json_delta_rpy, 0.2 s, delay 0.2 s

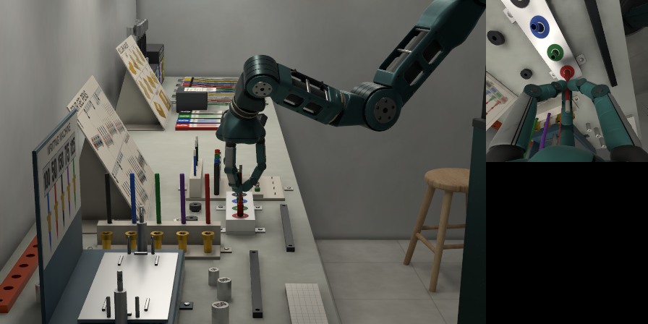R 187 492 101, -1 1 -100, -100 -8 1, 1, tips 0 -9 152, 8 5 152, -7 4 152. Base. Camera -1227 1226 564, 86 -45 -25, -46 -89 1

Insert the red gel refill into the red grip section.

{"arm": {"position": {"x": 0.0, "y": 0.0, "z": -7.3}, "grip": 0.00}}
